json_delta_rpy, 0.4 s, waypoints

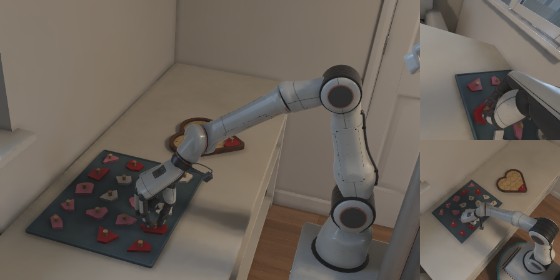R 605 140 817, 1 1 -100, 78 63 1, 1, tips 21 49 177, 23 81 179, 9 62 104, -14 57 92, -30 56 83. Base. Camera 157 1191 1775, 24 -83 -50, -95 -31 7

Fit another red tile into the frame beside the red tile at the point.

{"arm": {"position": {"x": -1.3, "y": -0.4, "z": 7.9}, "rotation": {"roll": -0.2, "pitch": 0.2, "yaw": 0.0}, "thumb": {"thumb_x": 0.9, "thumb_y": 8.6, "thumb_z": -2.0}, "index": {"index_x": 1.0, "index_y": -8.0, "index_z": -2.0}, "middle": {"middle_x": 0.1, "middle_y": 0.1, "middle_z": -7.3}, "ring": {"ring_x": 0.0, "ring_y": 0.0, "ring_z": -5.8}, "little": {"little_x": 1.1, "little_y": 1.6, "little_z": -4.9}}, "base": {"forward": -0.1, "left": 0.0, "turn_left": 0.0}}
